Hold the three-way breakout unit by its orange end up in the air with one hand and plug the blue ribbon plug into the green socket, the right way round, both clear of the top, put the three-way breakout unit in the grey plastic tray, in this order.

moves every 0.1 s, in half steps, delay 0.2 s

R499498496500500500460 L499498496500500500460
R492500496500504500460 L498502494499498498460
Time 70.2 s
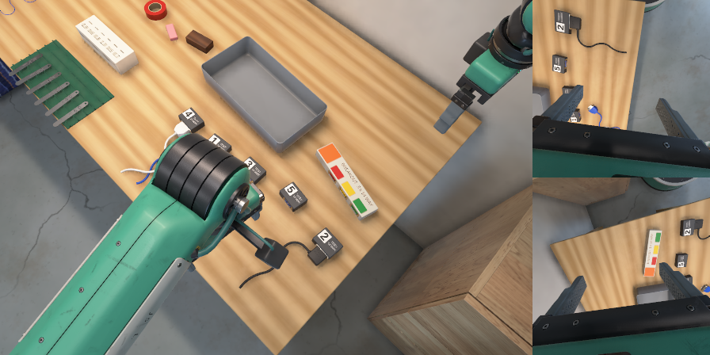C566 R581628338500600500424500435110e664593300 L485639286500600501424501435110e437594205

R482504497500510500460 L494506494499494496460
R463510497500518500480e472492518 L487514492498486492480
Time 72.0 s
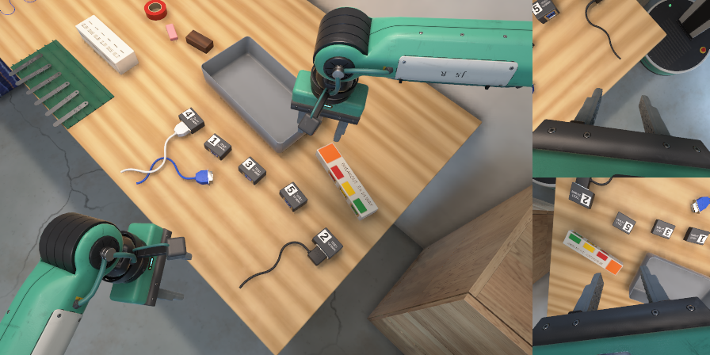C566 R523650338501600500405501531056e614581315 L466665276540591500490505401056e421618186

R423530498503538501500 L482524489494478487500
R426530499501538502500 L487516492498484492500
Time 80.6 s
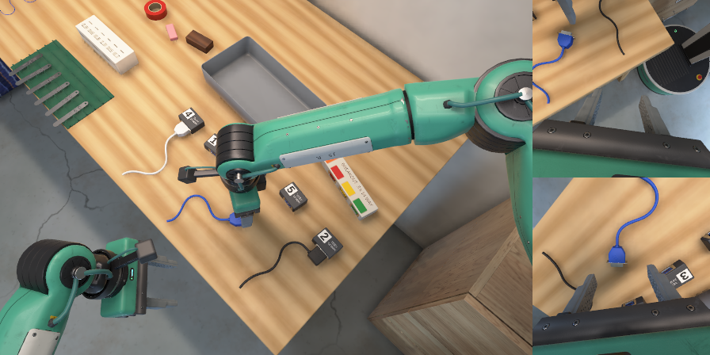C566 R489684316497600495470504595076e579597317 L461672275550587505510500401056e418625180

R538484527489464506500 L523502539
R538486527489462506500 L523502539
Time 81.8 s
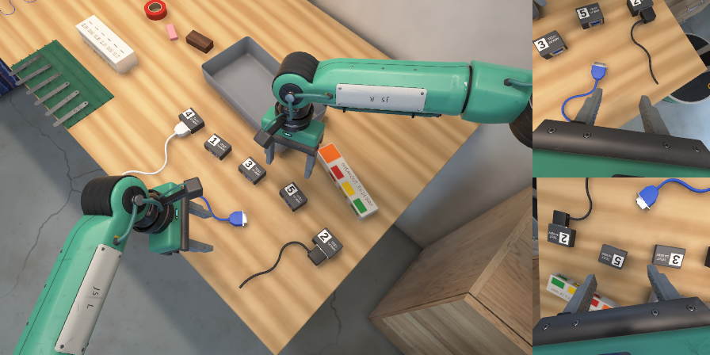C566 R514677334500596472409512540076e601605321 L475676300550586505509500400056e433625205

R540496527490462503500 L519520532
R540498527491462505500 L515526527
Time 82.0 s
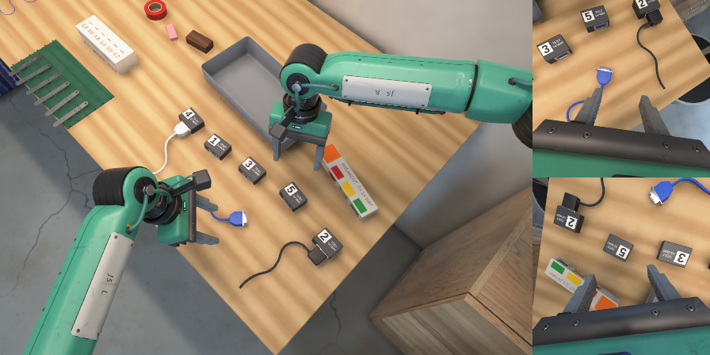C566 R518677338502595469404511527076e603606322 L478677304550587504509500400056e437626209

R540502527491462505500 L514530523
R540506527491462505500 L511530513502502499500
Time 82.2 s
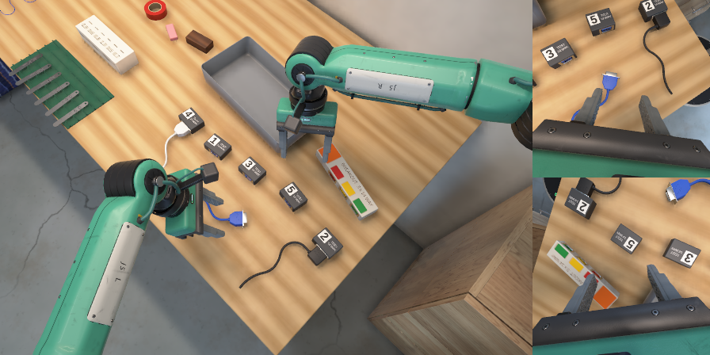C566 R522677341506594466401510513076e604608322 L480680308550587504509500400056e441627213

R540508527491462505500 L504524507
R538512525490464503500 L501514502
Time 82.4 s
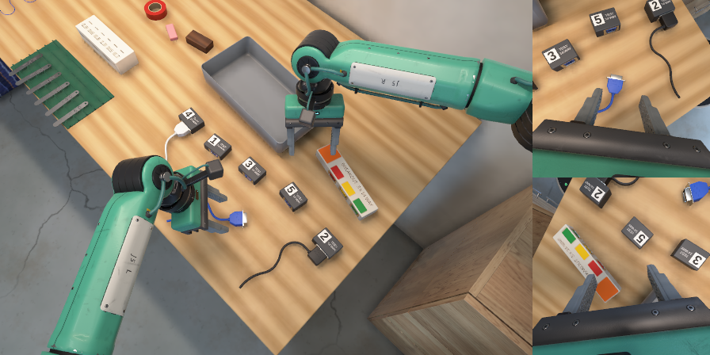C566 R526677344508593464400508499076e605609322 L481683311550587504509500400056e444629215

R535516524492464502500 L499506498
R530524520493464504500
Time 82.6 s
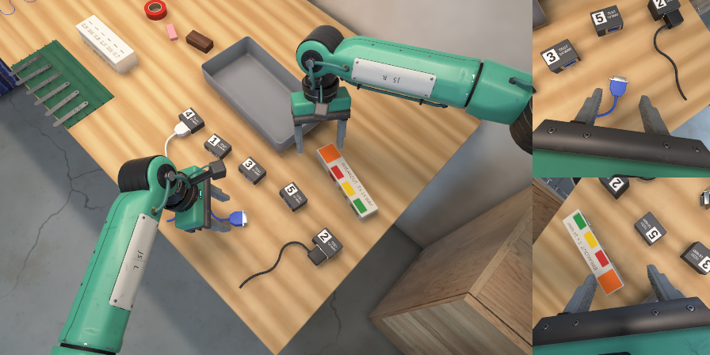C566 R531678347511592462401506484076e605611322 L482686312550586504508500400056e446630216

R526530515493466504500 L501498496
R518528509494474502500e477512499
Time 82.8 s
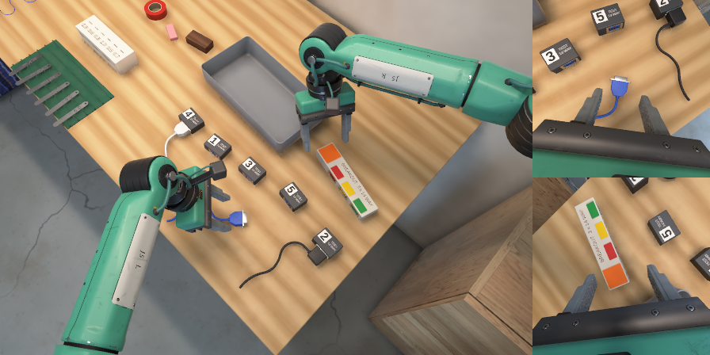C566 R534680350514591461403504475076e604612322 L482687312550586504508500400056e446631217

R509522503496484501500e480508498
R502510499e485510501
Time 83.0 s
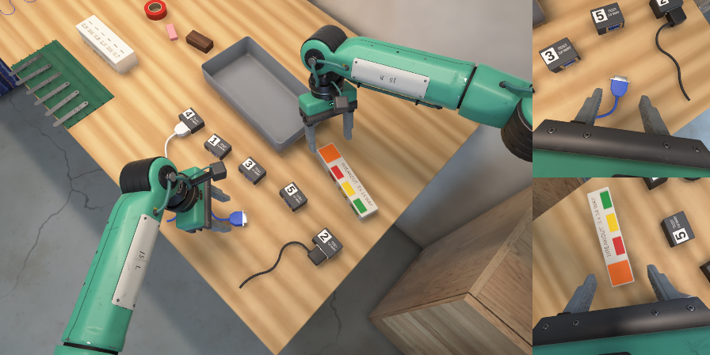C566 R537684352519590460409501459076e603615322 L482687312550586504508500400056e446631217

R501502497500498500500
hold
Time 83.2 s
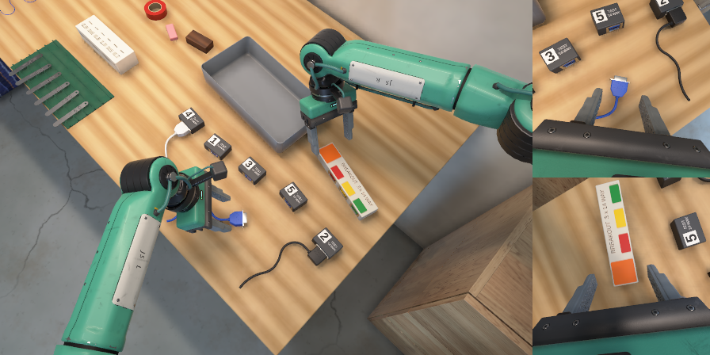C566 R538686353521589460412500453076e602615322 L482687312550586504508500400056e446631217

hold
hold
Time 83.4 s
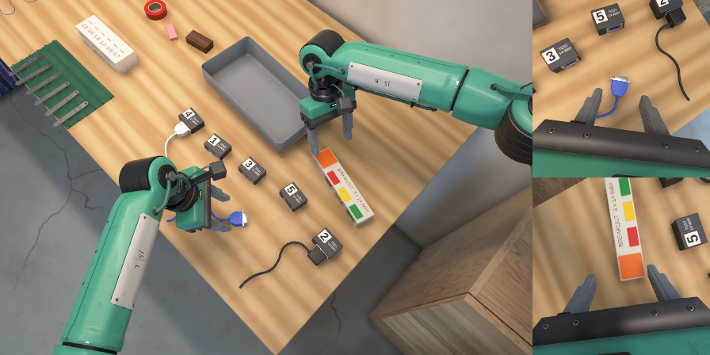C566 R538687353521589460412499453076e602615322 L482687312550586505508500400056e446630217

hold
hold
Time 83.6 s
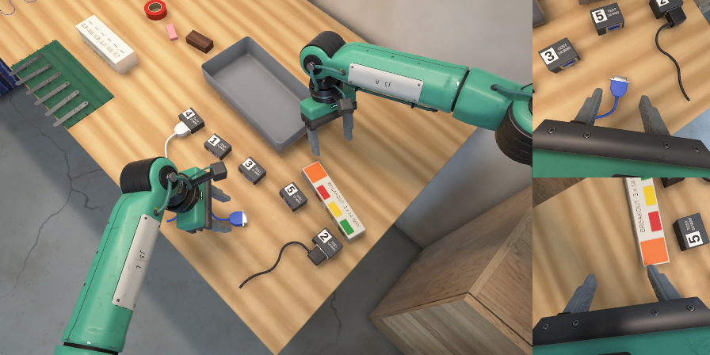C566 R539687353521589460412500452076e602616322 L482687312550586504508500400056e446631217

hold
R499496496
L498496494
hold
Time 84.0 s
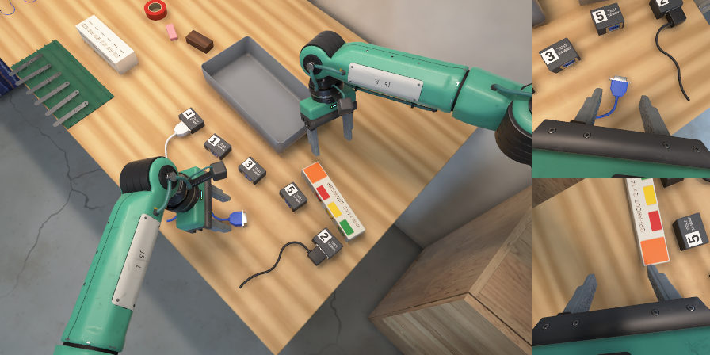C566 R539687353521589460412500453076e602615322 L482687312550586504508500400056e446630217

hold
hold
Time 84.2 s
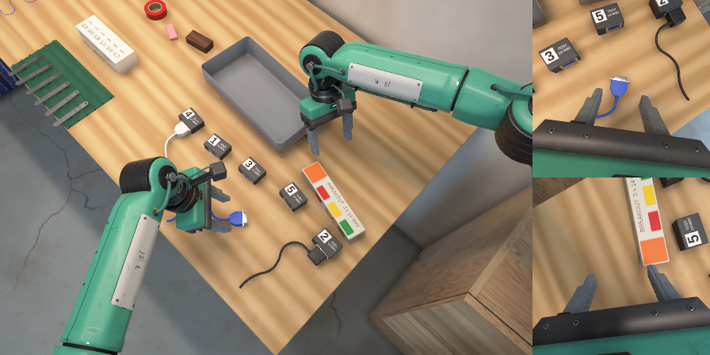C566 R538687353521589460412500453076e602615322 L482687312550586504508500400056e446630216

R487500479497498499484 L506510500500500500489
R474504458497498497500 L511524503
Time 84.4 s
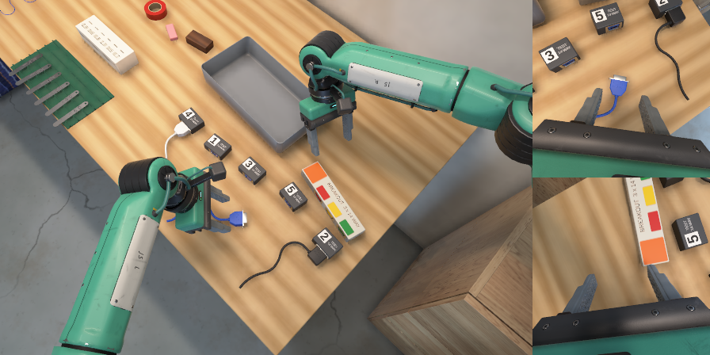C566 R538687353521589460412500453076e602615322 L482687312550586504508500400056e445630216

R460512437494496496500 L514538504498502501500
R457518432494496496500 L514542504
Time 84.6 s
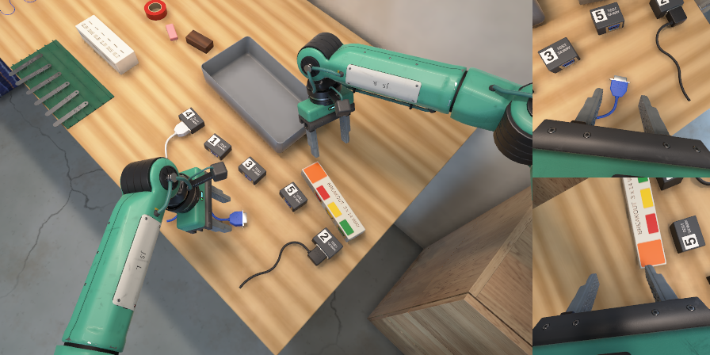C566 R537687350522589459412499452061e601616322 L483689312550586504508500400045e446631217

R470526447 L515540501
R489532468 L510532499
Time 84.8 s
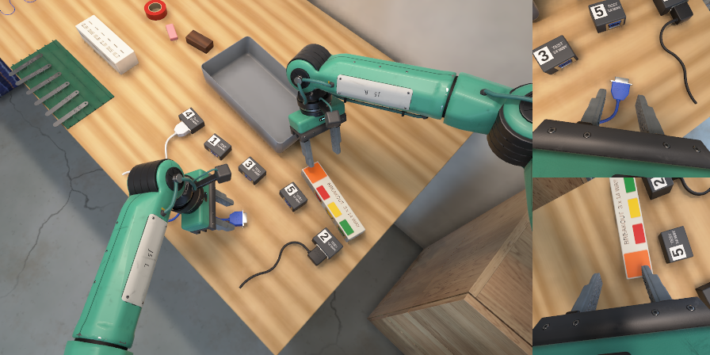C566 R532689344524587458413500451060e599616322 L484693313550587503508499400045e448633218

R502534480498500501500 L508520498
R506532487 L503508497
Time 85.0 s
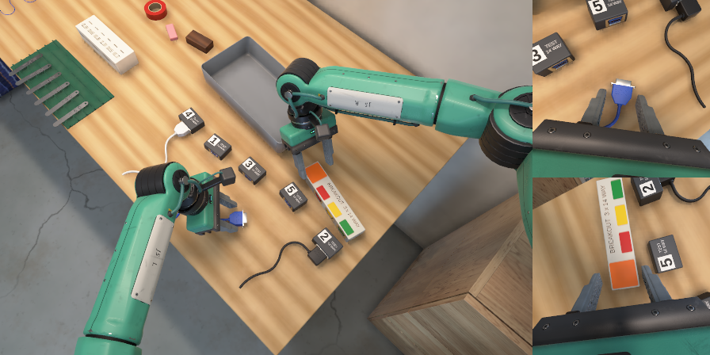C566 R529692339525587457413500450060e597618322 L485697314550587503507499400045e450635219

R504522492500500500500
R503512495 L499500496
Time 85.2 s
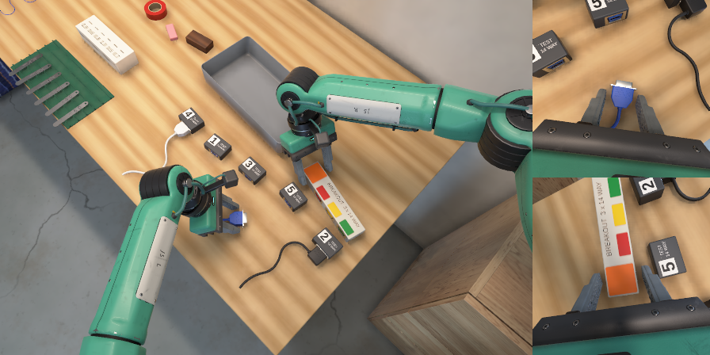C566 R530696338525586456413500450060e597620322 L486699314550587503508499400045e451637219

R501504496
hold
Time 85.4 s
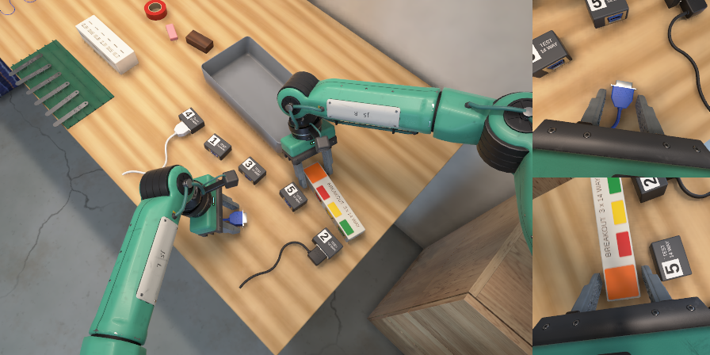C566 R530698337525586456413500450060e597621322 L486699314550587503507499400045e451637219

R499498498 L499500496501500502500
R499498498500500500460 L499500496501500502460
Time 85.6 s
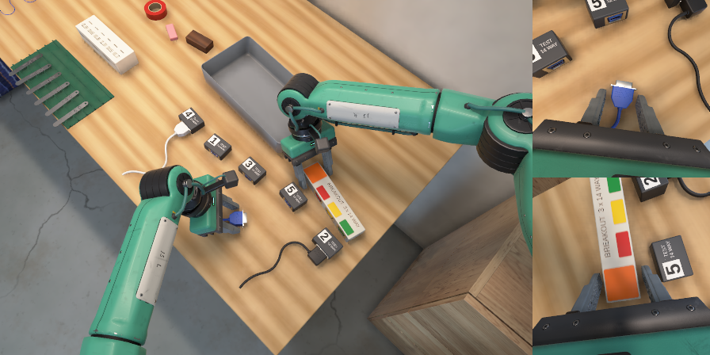C566 R530699337525586457413500450060e597622322 L486699314550587503507500400045e451637219

R499498498500500500460 L499500496500500500460
R499498498500500500460 L501500496500500500463
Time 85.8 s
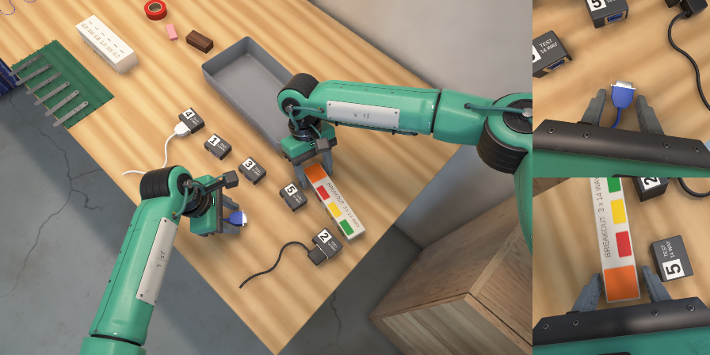C566 R530699337525586457413500450060e597622322 L486699314549587504507500400045e451637219

R501498497502500499490
R501498497502500499490
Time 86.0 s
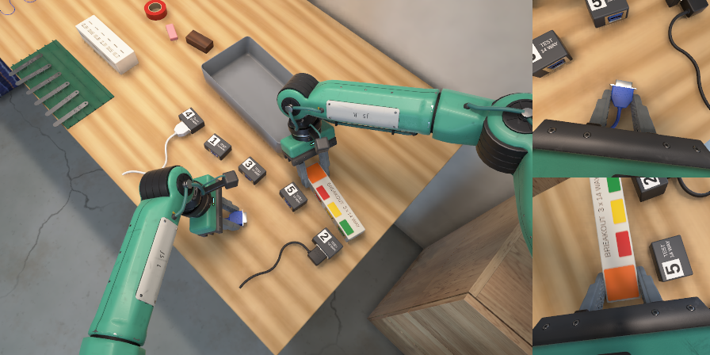C566 R530699337525586456413500450045e597622322 L486699314550587504507500400030e451637219

R501498497500500500490
hold
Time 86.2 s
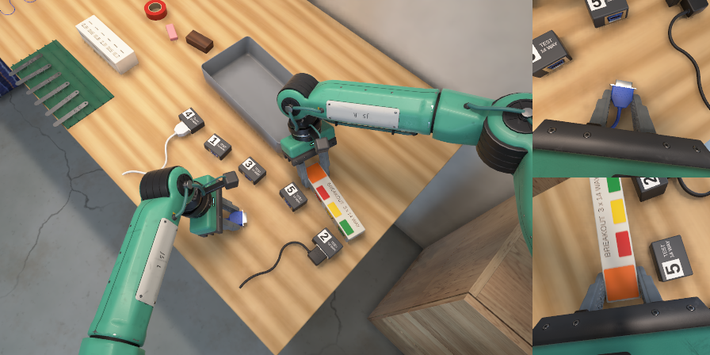C566 R530699337525586457413500450045e597622322 L486699314549587504507500400030e450637219

hold
hold
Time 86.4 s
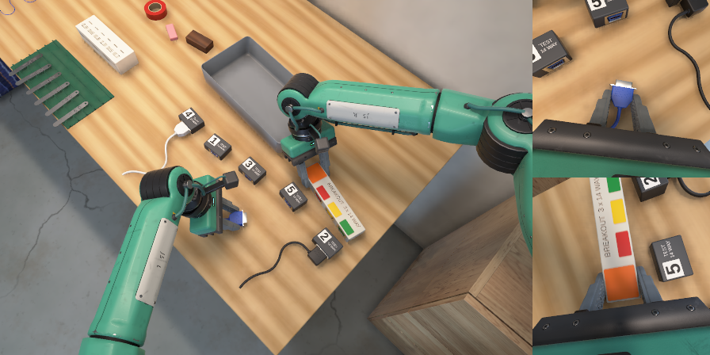C566 R530699337525586456413500450045e597622322 L486699314549587504507500400030e450637219

hold
R499488498 L501490497
R499478498e496488499 L501478497
R499460496500504500500e496480501 L501458497
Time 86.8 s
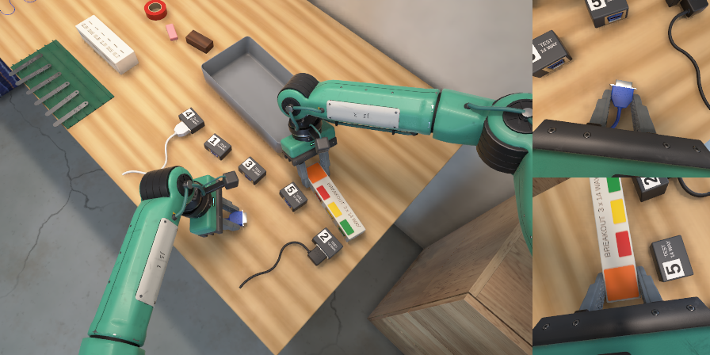C566 R530699337525586456413500450045e597622322 L486699314549587504507500400030e450637219

R498446494500510500500 L500444494500502500500
R496438493500520500500 L503434491499506498500
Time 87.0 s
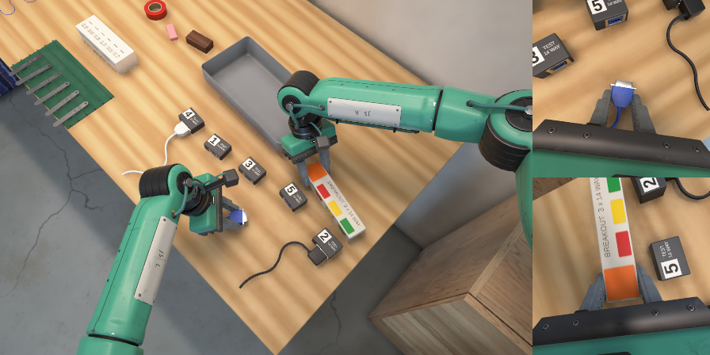C566 R530697337525587457413500450045e597621322 L486697314549587504507500400030e450636219

R495444491499528498500 L506434485499510498500
R492446490499534498500 L510434480500512500500
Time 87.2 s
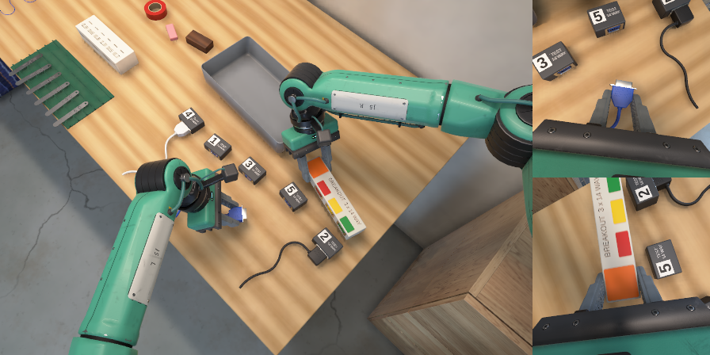C566 R530690337522587456411500455045e599618322 L486690313549587503506500400030e449633219

R490448489499538498500 L515436474500512500500
R489446485500538500500 L521442468499512498500
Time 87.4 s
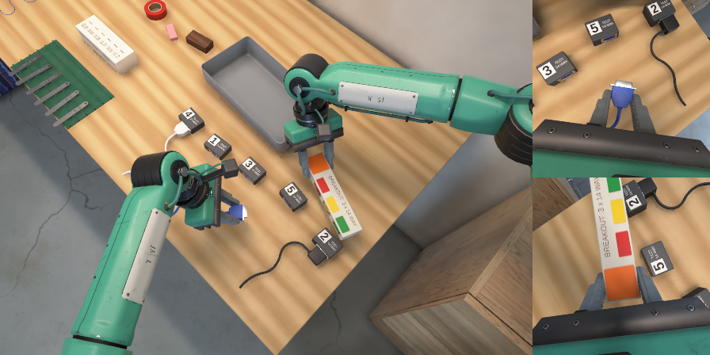C566 R529685336518587453406501465045e602616322 L487684312550587501502500400030e448630219

R486448482498538501500 L526446464499512498500
R484452478498538501500e521482499 L532454462500512500500
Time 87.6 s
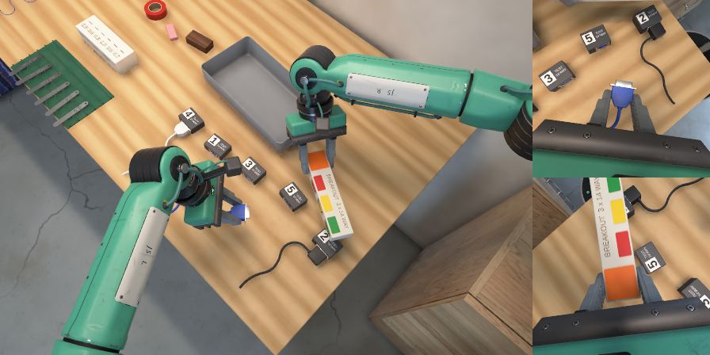C566 R528680335512587451402501479045e605614322 L488677309550587499498500400030e446626218

R482456478500536500500e518482498 L536460463500510500500
R485464480500530500500e512482498 L542472467499508498500
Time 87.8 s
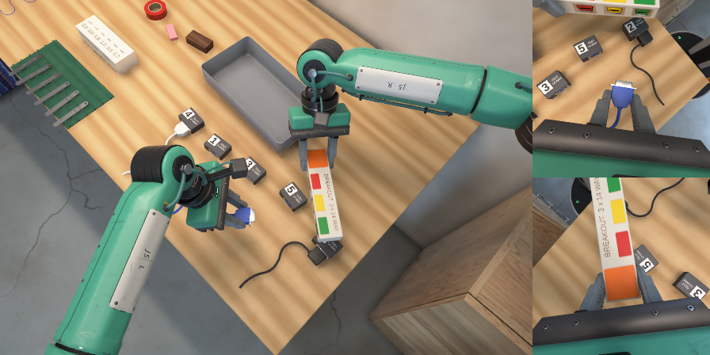C566 R527675333504586450400501493045e608612322 L491672306550587497494500400030e444624216

R488474483497522499500e508492498 L544484475497508499500
R492482490498512501500 L539488485
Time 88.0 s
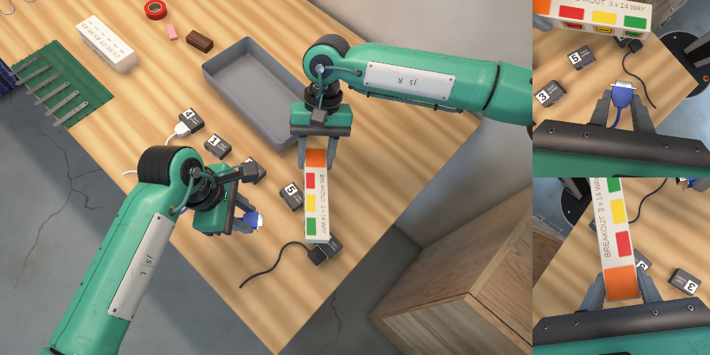C566 R525671331498587450400501505045e611609322 L496669302549587495490500400030e443621215

R499494496500504500500 L530496490500502500500
L517496494
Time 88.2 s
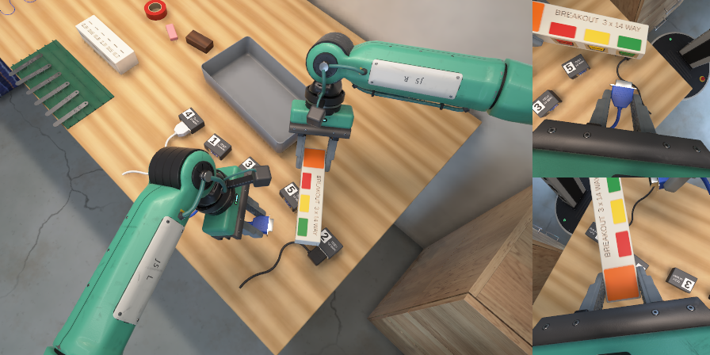C566 R524668330495586450401501513045e612608322 L500667300550586493488499401030e443621215

L507498496
hold
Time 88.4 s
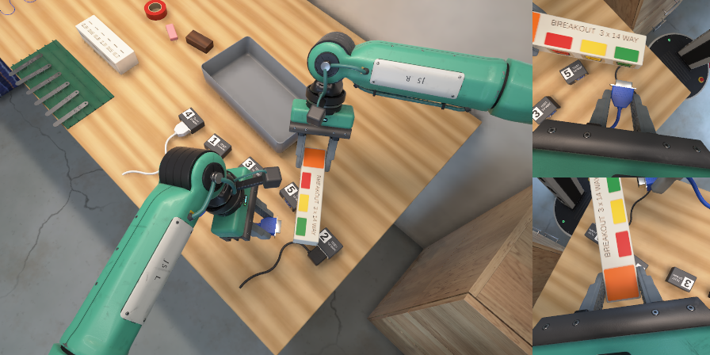C566 R524668330494586450401501513045e613608322 L503667300550587493487499401030e443621215

L501498497
hold
hold
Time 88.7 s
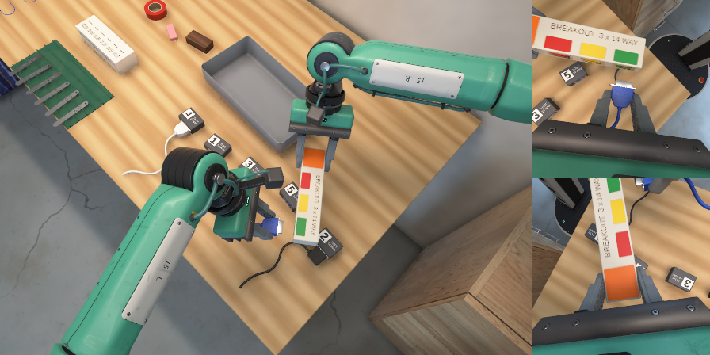C566 R524668330494586450401501513045e613608322 L504667300550586493487499401030e443621216

L510498497503500501500
L518500498
L523500499503500501500
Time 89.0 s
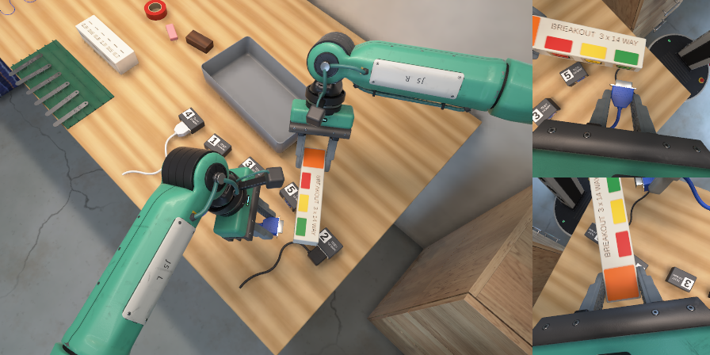C566 R524668330494586450401501513045e613608322 L504667300550586493487499401030e444621216

L518498498
L510498497
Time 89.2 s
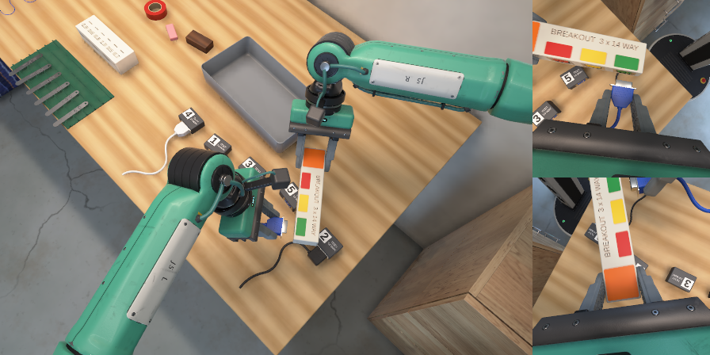C566 R524668330494586450401501513045e613608322 L506667300549587494487500401030e444621216

hold
hold
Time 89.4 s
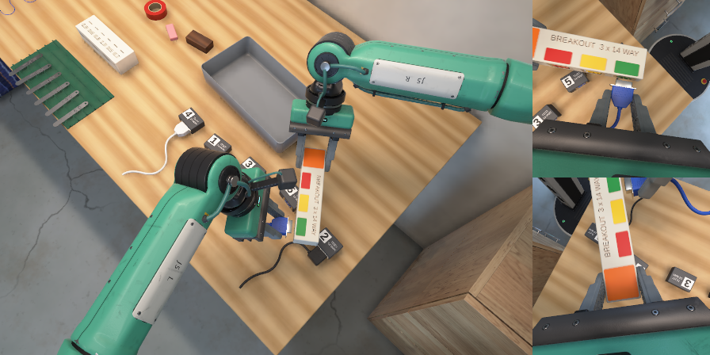C566 R524668330494586450401501513045e613608322 L508667300549587494487501401030e445621217

hold
L503496497
L505496496
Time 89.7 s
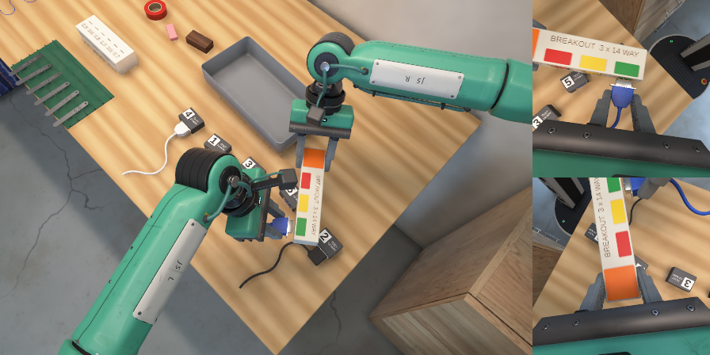C566 R524668330494586450401501513045e613608322 L508667300549587494487501401030e445621217

R499496496 L507498496
R497496497500504500500 L509498495
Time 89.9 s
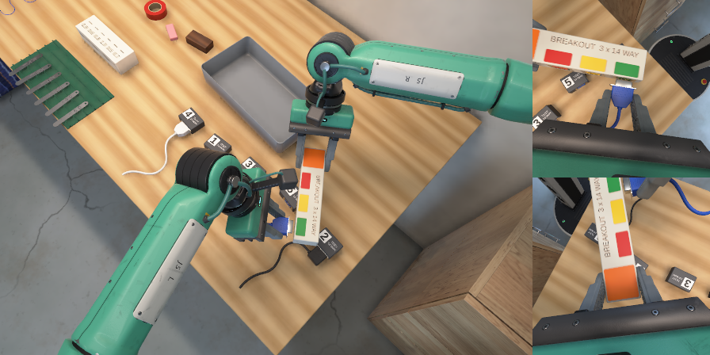C566 R524668330494586450401501513045e613608322 L508667300549587494487501401030e445621217

R495498497500510500500 L511498496
R493498498498518501500 L515496495
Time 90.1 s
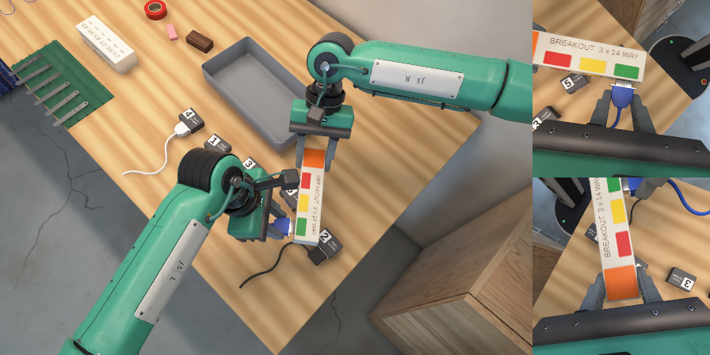C566 R524668330495587450401501513045e613608322 L509667300549587494487501401030e445621217

R491496499498526501500 L517496494501494497500e500496500
R490496501499530498500 L517496494501490497500
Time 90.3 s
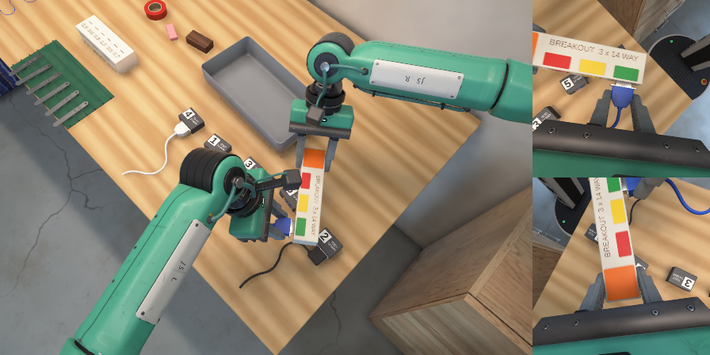C566 R524668330495586450401502514045e613608322 L509667300549587494488501401030e445621217

R489494497500526500500 L516498497501502497500
L516500499501514497500
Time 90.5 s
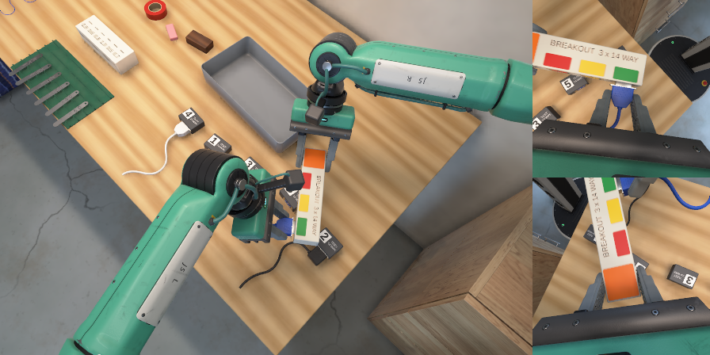C566 R524668330492586450402503520046e614608322 L510667300548587496490501400030e445620217

L516500499501504496500
L515500495499488496500
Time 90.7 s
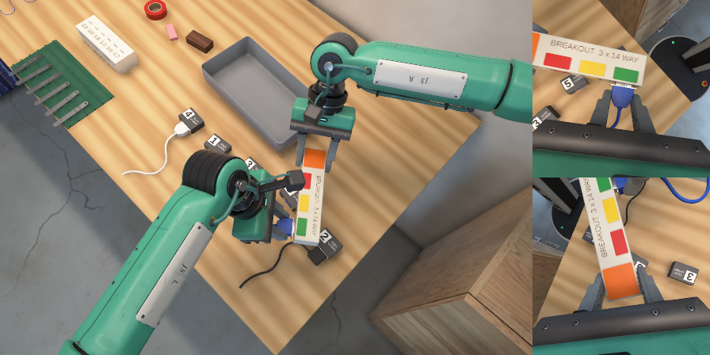C566 R524668330492587451403504523047e614608322 L510667300548588495488501401030e445619217

L513498496501496497500
L514498498501510497500
